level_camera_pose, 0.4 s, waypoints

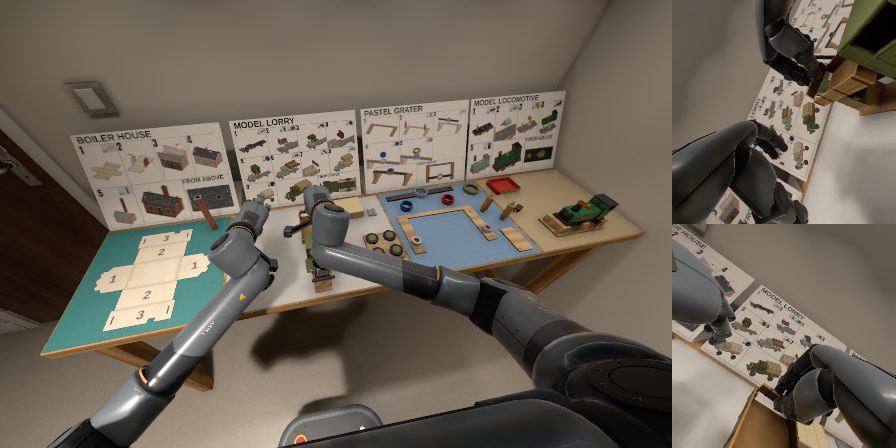R -73 491 504, -15 89 42, -16 -44 88, 0, tips 16 40 123, 24 55 125, 6 55 124, -14 43 56. L -229 499 461, -38 77 52, -31 42 -85, 73, tips 17 -2 123, 28 -92 125, 6 -92 125, -13 -40 67. Base. Camera 609, 0 74 67, 100 0 0
R482623376485589542484456588000t500500500i500500500m500500500r500500500 L443625365462577552469542415073t500500500i500500500m500500500r500500500 B500500500

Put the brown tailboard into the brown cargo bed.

R482623376490590542482457588000t503519492i499489496m500491496 L443625365462577552469543415074t499500500
